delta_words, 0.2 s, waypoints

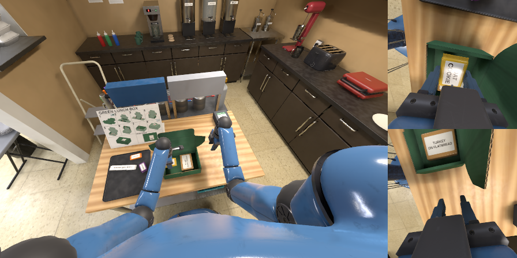R 119 732 424, -17 99 -3, -18 0 98, 38. L -155 788 335, 0 100 0, -20 0 98, 57. Base. Camera 896, 0 79 61, 100 0 0

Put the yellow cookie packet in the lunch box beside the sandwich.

R right 0 L right 17 down 34 away 5 cw 1 close 6 B500500500
